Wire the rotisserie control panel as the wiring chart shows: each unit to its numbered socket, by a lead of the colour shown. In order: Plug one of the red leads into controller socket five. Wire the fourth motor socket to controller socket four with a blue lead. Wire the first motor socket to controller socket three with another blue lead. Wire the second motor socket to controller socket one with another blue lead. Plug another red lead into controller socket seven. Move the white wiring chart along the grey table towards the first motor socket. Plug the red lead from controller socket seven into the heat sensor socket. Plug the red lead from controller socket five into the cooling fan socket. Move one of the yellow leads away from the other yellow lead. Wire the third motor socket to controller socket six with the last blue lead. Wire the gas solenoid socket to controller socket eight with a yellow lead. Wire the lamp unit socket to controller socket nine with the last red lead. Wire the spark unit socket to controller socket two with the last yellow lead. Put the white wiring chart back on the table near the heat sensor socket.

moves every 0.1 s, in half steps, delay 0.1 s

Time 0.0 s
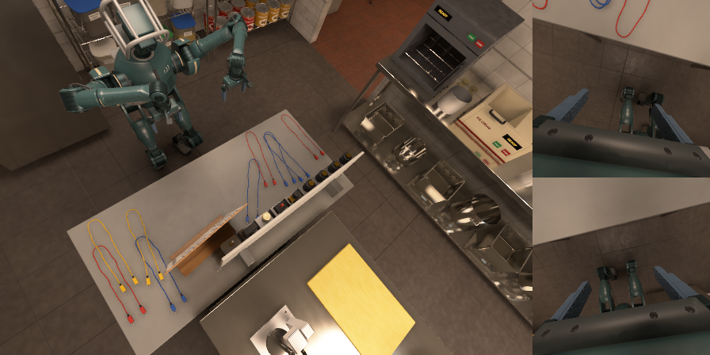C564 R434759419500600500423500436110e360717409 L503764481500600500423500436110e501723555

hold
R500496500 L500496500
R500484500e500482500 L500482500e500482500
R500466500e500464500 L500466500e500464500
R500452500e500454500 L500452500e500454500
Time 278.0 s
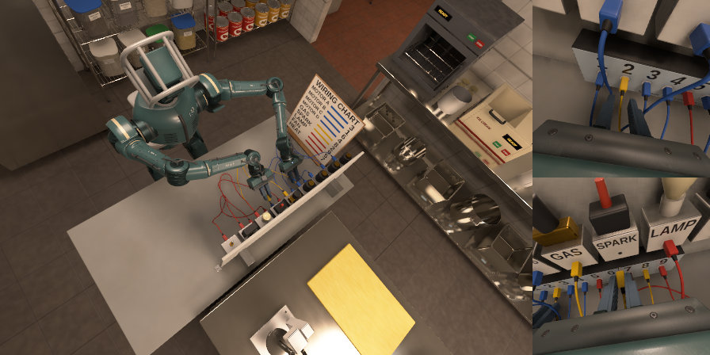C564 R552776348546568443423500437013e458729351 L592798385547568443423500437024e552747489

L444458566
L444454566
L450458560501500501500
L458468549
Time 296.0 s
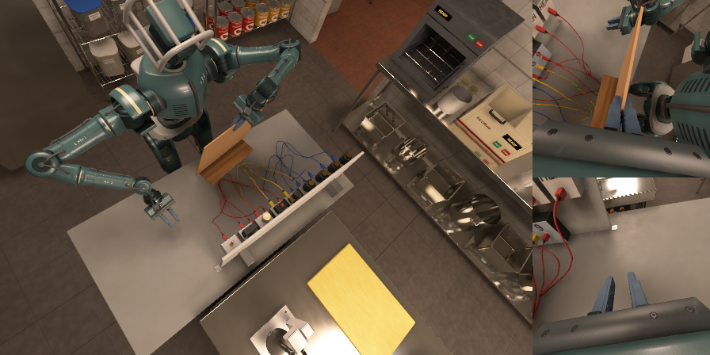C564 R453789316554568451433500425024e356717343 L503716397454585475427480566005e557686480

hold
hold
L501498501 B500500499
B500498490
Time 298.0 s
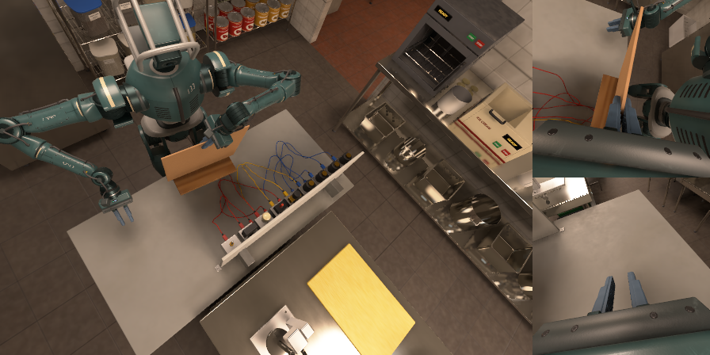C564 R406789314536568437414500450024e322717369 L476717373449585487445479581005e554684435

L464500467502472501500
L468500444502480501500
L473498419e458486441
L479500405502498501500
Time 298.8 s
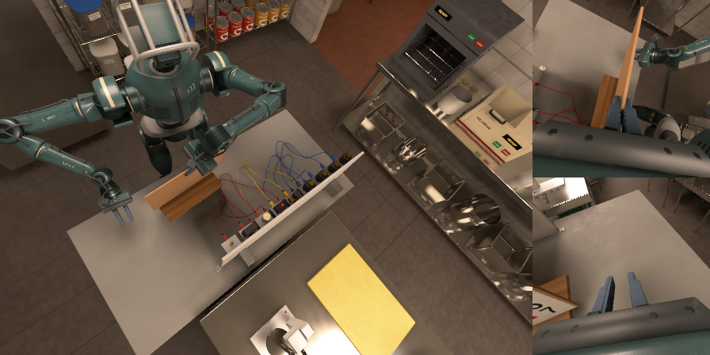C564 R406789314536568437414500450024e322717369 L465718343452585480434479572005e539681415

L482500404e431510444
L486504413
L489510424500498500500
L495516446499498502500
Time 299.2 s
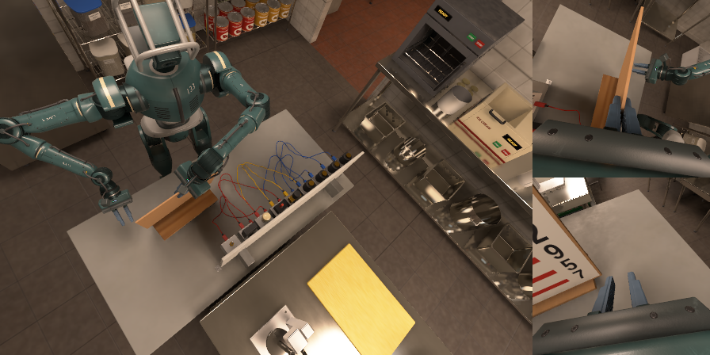C564 R406789314536568437414500450024e322717370 L462719322452585479432479570005e521686399

L502524469
L506528485
L506530494
L505530496
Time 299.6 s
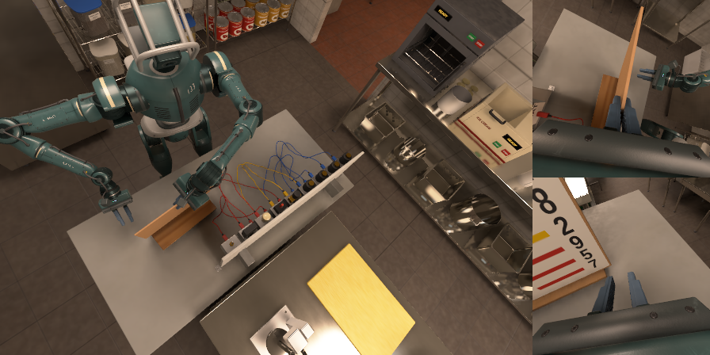C564 R406789314537568437414500450024e322717370 L462725317451585478432479570005e519689397

L505528496
L504516498
L502504501
hold
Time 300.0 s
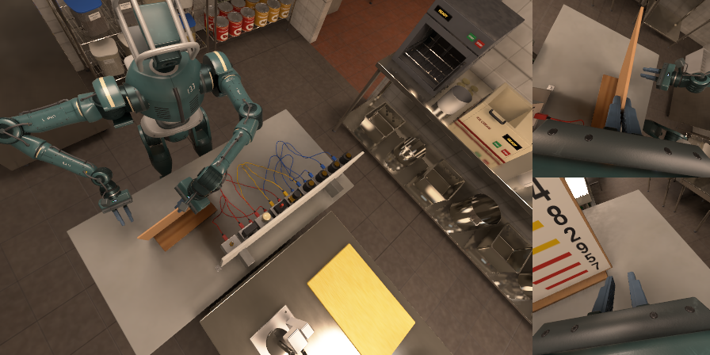C564 R406789314537568437414500450024e322717370 L463730316452585479432479570005e520693396

hold
L500502500499500502525
hold
hold
hold
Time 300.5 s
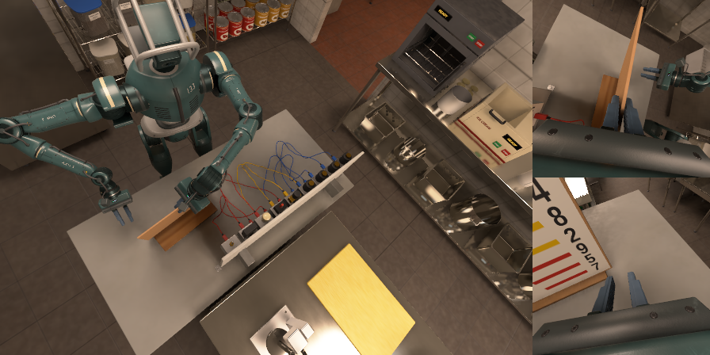C564 R406789314537568437414500450024e322717370 L463730316452585478432479570014e520693396

L500500500500500500500
hold
L500496500
L505472496
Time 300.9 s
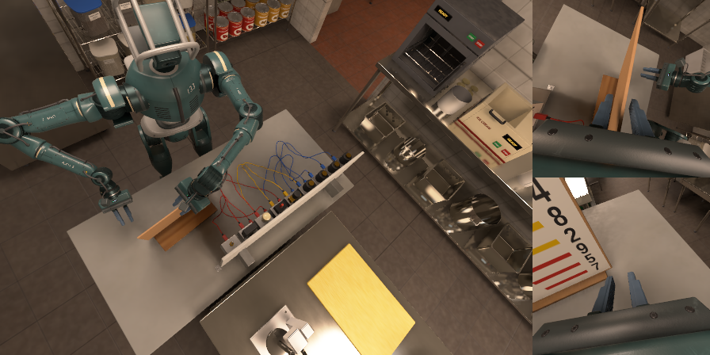C564 R406789314537568437414500450024e322717370 L463730316452585478432479570030e520693396

R503502502500500500540 L509446492e480472502
R527510513500496500540 L514428492
R551522527500492500540 L521424496
R569530536500488500540e548508433 L537440512
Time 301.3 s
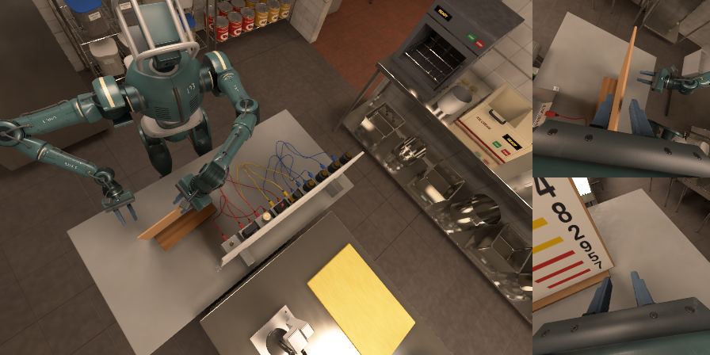C564 R409790316538568437415500448039e323717367 L465718315452585478432479570030e516688396

R576532540500488500540e556522431 L555460532
R579532544500488500540 L565476547
R577530543500488500540 L565484552
R576532540500488500540 L565492552e569492549
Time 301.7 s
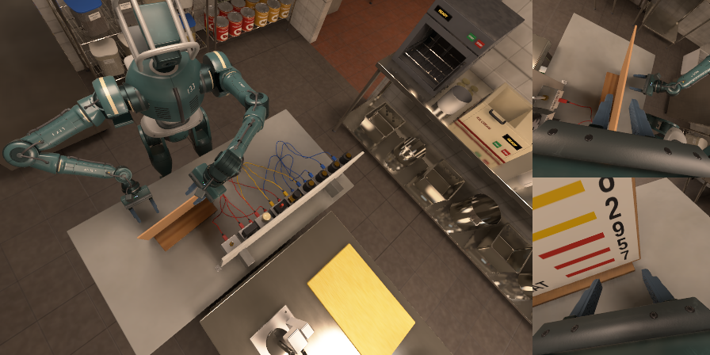C564 R425797324543568441419500441075e335721352 L476710322452585478432479570030e524684402

R576534540500488500500 L565492552e564492553
R578532541500486500500 L558492548e552496546
R575530539500488500500 L547494539
R565528524501490498500 L526496522
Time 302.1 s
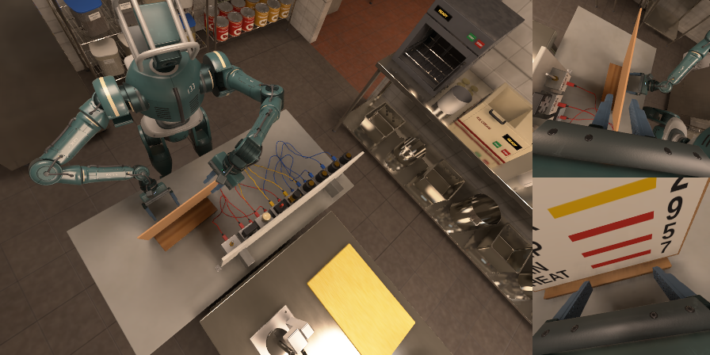C564 R442804333548568445425499433110e351729341 L489708332452585478432479570030e537683412

R553528505
R540522486500496500500e544508484
R533516475
R530508469
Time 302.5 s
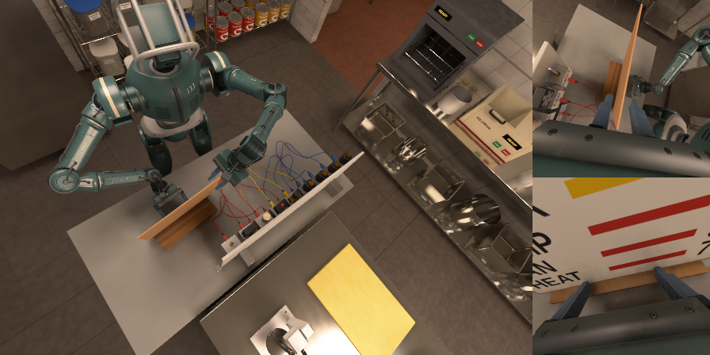C564 R452809333551568447428500431110e363735337 L491708334452585478432479570030e540683415

R530504469
R532498465
R531498467
R530500469
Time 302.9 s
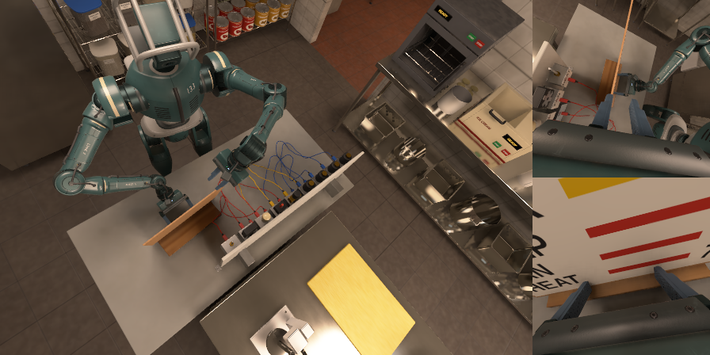C564 R459810326551568447428500430110e369735335 L491708334452585478432479570030e540683415

R530500469e528492491
R530500469
R530500469
R530500469
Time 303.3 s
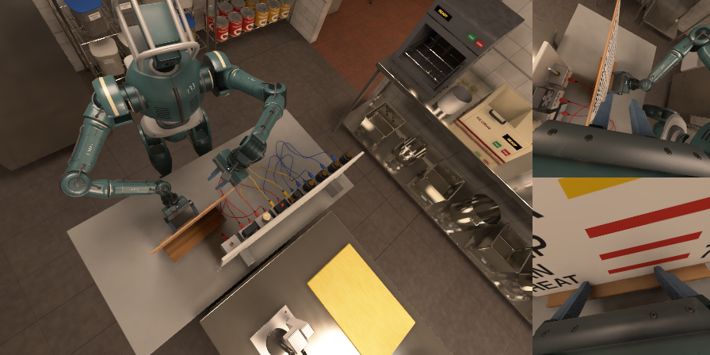C564 R465810320551568447428500430110e374733333 L491708334452585478432479570030e540683415

R531498467
R531498467
R532500470
R529500470e531494495
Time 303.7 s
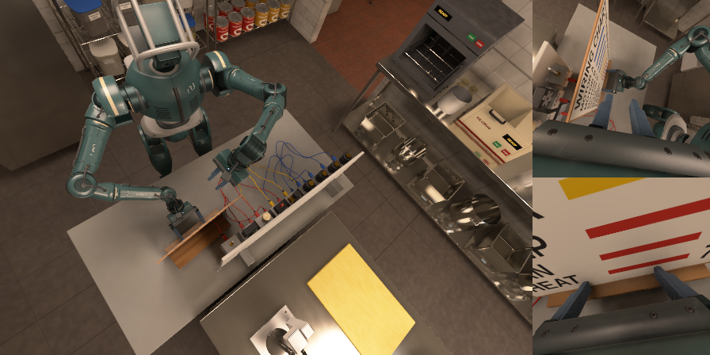C564 R472810313551568447428500430110e379733332 L491708334452585478432479570030e540683415

R528500472
R517500482
hold
hold
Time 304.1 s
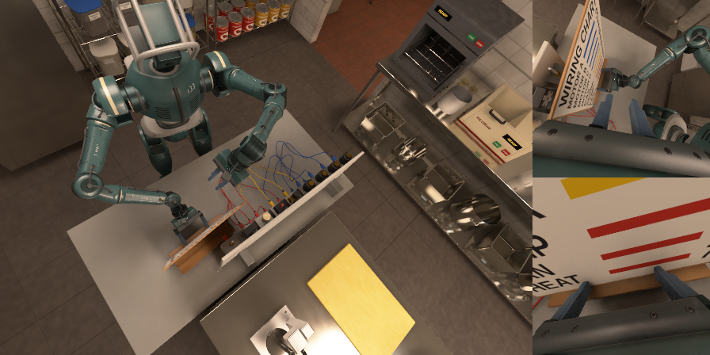C564 R476810309551568447428500430110e385732331 L492708334452585478432479570030e540683415

R479486520
R460472541
R446462552e445480503
R444462556e449478505
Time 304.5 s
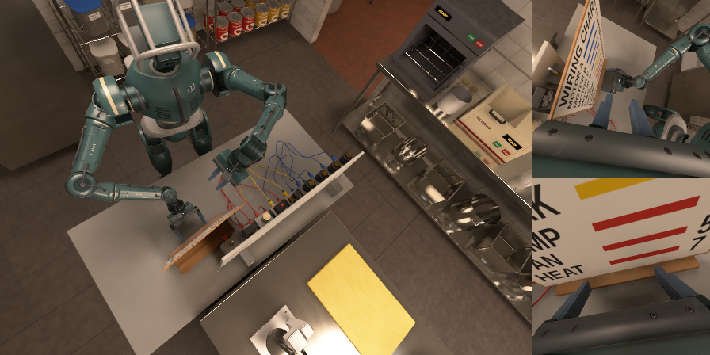C564 R471806314551568447428500430110e380731331 L491708334451585478432479570030e540683415

R449466551
R458470545
R475482527
hold
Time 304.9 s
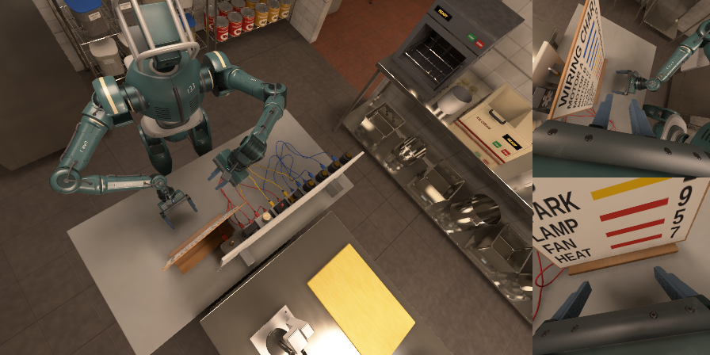C564 R461799324551568447428500430110e369728333 L491708334451585478432479570030e540683415

hold
hold
hold
L500500500
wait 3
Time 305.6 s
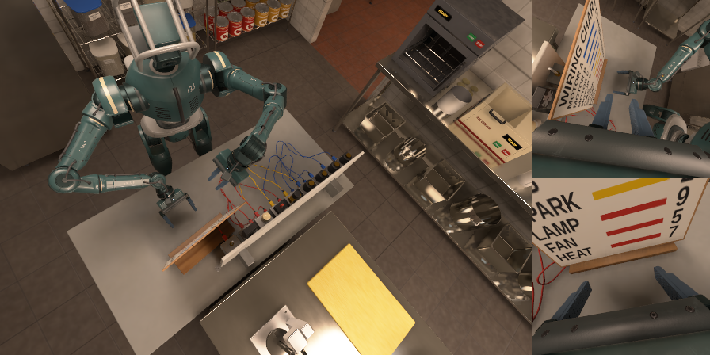C564 R460798325551568447428500430110e368727333 L492708334452585478432479570030e540683415

L522500522500500500540
L546500545500500500540
R501500503 L564498561500500500540
L568500565500500500540e550506566
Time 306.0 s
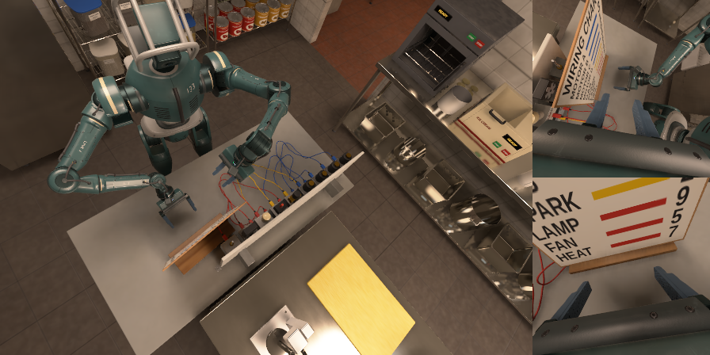C564 R460798325551568447428500430110e368727333 L498708340452585478432479570045e545684419

L570500566500500500540e547506571
L570498566500500500540e542512571
L572498567502500501540e535514567
L570498566502500501533e531514566
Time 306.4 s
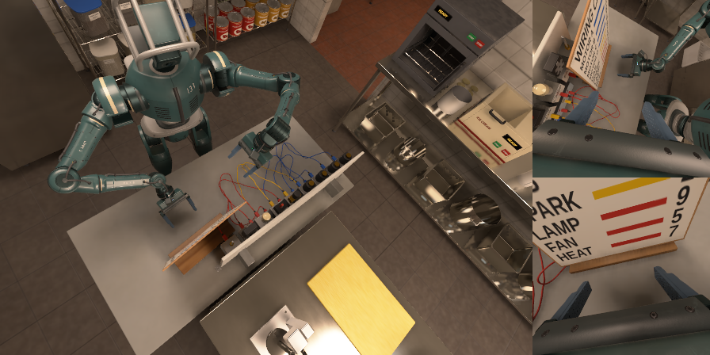C564 R460799325551568447428500430110e368728333 L513708354452584477432480570081e555686434

L569500568e527514564
L567500567e523516564
L561500559501500498500
L548500544
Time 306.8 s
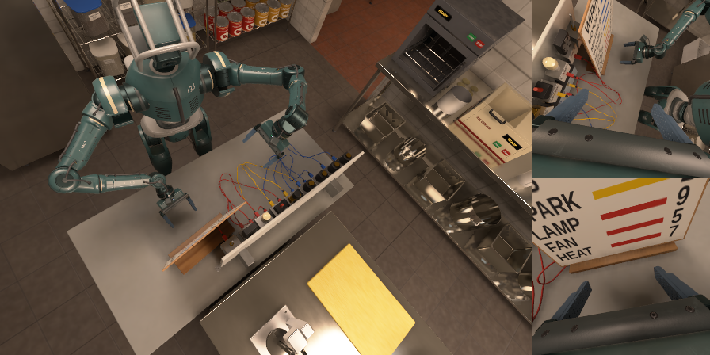C564 R460799325551568447428500430110e368728333 L527708368451584478432479570110e561689448

L527500525
hold
L500500500
hold
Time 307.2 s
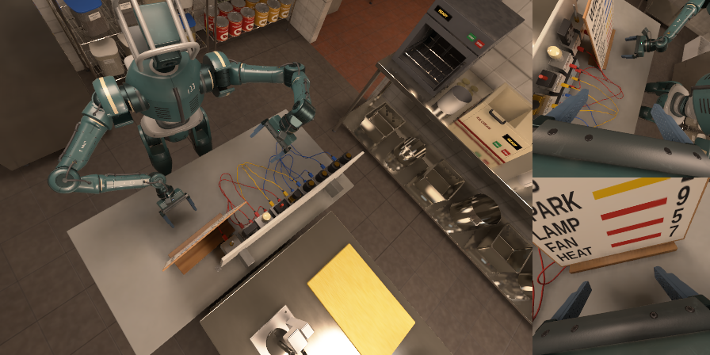C564 R460798325551568447428500430110e368728333 L532708373452585478432479570110e562691454

hold
hold
hold
hold
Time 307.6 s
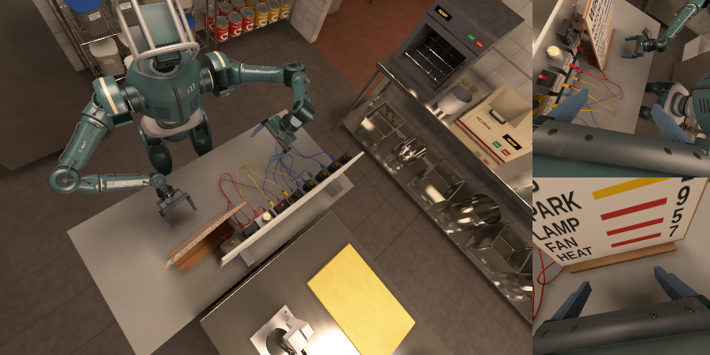C564 R460798325551568447428500430110e368728333 L532708373452585478432479570110e562691454

hold
hold
hold
hold
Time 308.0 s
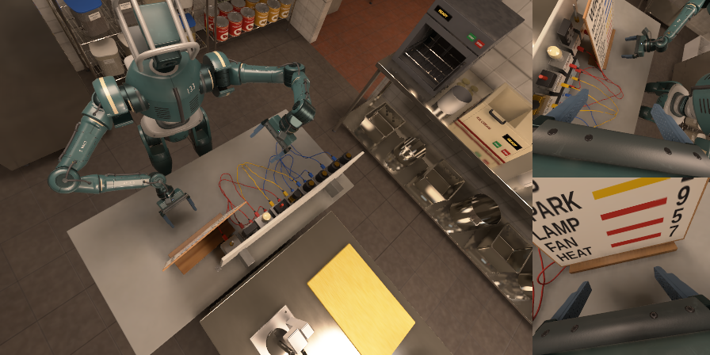C564 R460799325551568447428500430110e368728333 L532708373452585478432479570110e562691454

done
